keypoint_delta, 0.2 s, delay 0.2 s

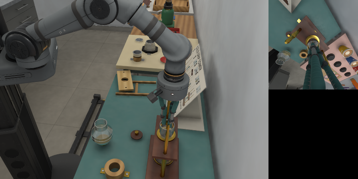R 121 591 585, 0 100 0, 99 0 -15, 13. Base. Camera 1564, 0 60 80, 100 0 0

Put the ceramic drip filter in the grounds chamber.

R500500500485500502515500498 B500500500
